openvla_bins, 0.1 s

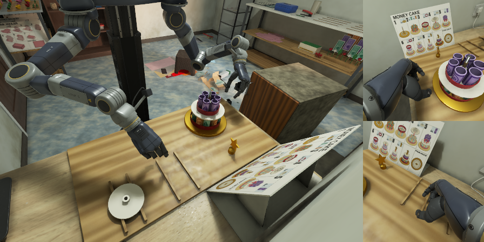R -75 102 630, 24 55 80, 64 53 -56, 27, tips 15 18 124, 15 76 125, 7 43 74, -10 40 66, -22 39 59. L 239 -135 840, -42 82 39, -52 -58 63, 27, tips 15 -18 125, 15 -76 126, 6 -44 74, -10 -41 66, -21 -39 60. Base. Camera 607, 5 -72 -69

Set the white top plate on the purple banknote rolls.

117 140 118 126 123 128 72 128 128 128 128 128 128 128 128 128 128 128 128 128 128 128 128 128 128 128 128 128 72 128 128 128 128 128 128 128 128 128 128 128 128 128 128 128 128 128 128
